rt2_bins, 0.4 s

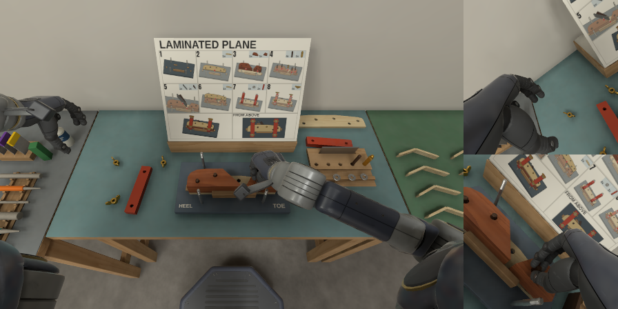R 388 -74 94, 4 2 -100, 96 26 4, 3, tips 16 38 125, 24 55 126, 7 57 125, -10 42 56, -22 41 52. L 430 377 242, 0 0 -100, -100 0 0, 67, tips 15 -6 125, 24 -88 125, 7 -88 126, -10 -41 66, -22 -39 60. Base. Head 0 57. Camera 102 1 667, 54 0 -84, 0 -100 0

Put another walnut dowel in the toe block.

0 137 131 139 124 133 128 202 128 122 128 128 134 128 128 133 128 128 128 131 128 126 131 128 128 128 128 128 128 77 128 128 128 128 128 128 128 128 128 128 128 128 128 128 128 128 128 128 128 128
